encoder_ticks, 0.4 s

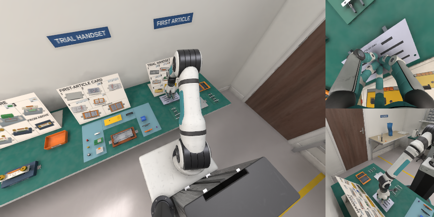R joints 19 47 91 0 41 -23, 609 -193 27, 0 0 -100, 100 6 0, 16, tips 0 -22 146, 9 -2 146, 9 11 145, -8 10 145, -7 -2 146. Torso joints 681. Base. Camera 7 156 816, 52 -24 -82, -41 -91 0
2270,2588,3087,2049,2517,1790,16,0,-22,146,9,-2,146,9,11,145,-8,10,145,-7,-2,146,681,0,0,2048

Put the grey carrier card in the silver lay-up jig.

2275,2564,3101,2048,2526,1785,2,0,-11,140,-9,2,135,-2,1,137,3,-3,135,10,2,135,681,0,0,2048
